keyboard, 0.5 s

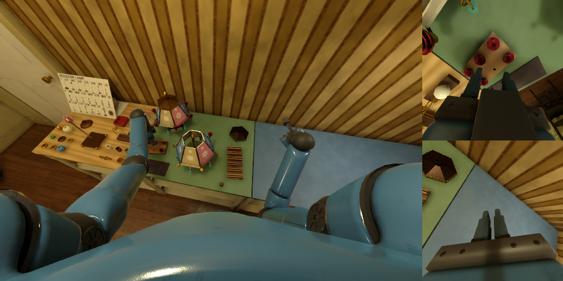R 402 609 416, 28 74 62, 75 -57 33, 13. L -383 781 494, 1 100 -5, 48 -5 -88, 46. Base. Camera 884, 0 84 54, 100 0 0

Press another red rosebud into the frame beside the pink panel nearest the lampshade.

L> a60 f19 s19 i2 e32 l1
